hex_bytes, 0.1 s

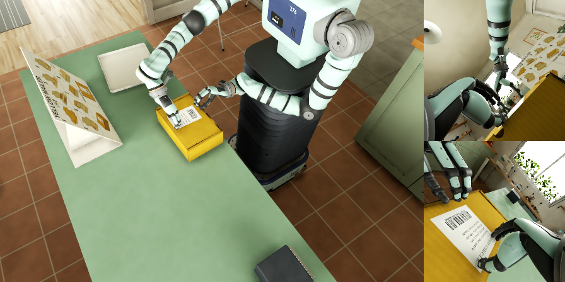R -155 868 687, 0 100 -1, 57 -1 -82, 49, tips 13 9 104, 18 69 106, 4 72 105. L -57 854 752, -69 50 -52, 42 87 27, 27, tips 12 -18 104, 18 -57 105, 4 -57 105. Base. Camera 1775, -1 83 56, 100 1 0

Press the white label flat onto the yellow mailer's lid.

8008008008008008006038008008008008008008008008007F682D7C97ED8238D34E47FF84E7F27F37C58008007D2800800800800
